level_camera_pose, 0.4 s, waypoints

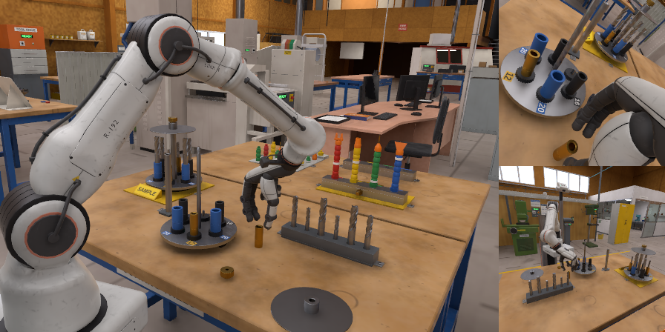R 44 450 1033, 0 100 -1, -59 1 80, 43, tips 22 33 177, 34 98 178, 9 98 178, -14 57 94, -30 55 85. Base. Camera 539, 1 28 96, 100 -3 0
R511613508500600499441501580043t500500500i500500500m500500500r500500500l500500500 B500500500

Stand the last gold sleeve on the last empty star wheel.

R511617508499600499441501580032t500505500i500494500m500494500l500500501
